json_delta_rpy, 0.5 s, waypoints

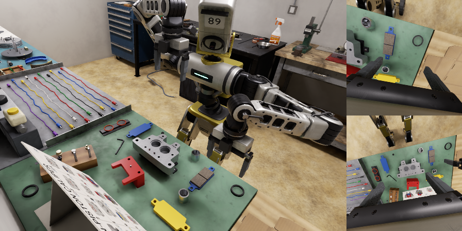R 342 17 360, 0 0 -100, 0 100 0, 110. L 380 311 154, 0 -1 -100, 0 100 -1, 110. Base. Camera 884 500 664, -64 -53 -56, -67 74 6

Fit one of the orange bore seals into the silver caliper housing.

{"right": {"position": {"x": 50.7, "y": -129.4, "z": -129.3}, "rotation": {"roll": 0.1, "pitch": 0.1, "yaw": 0.0}}, "left": {"position": {"x": 0.3, "y": -0.6, "z": 0.0}, "rotation": {"roll": 0.1, "pitch": 0.0, "yaw": 0.0}}, "base": {"forward": -0.1, "left": 0.0, "turn_left": 0.0}}
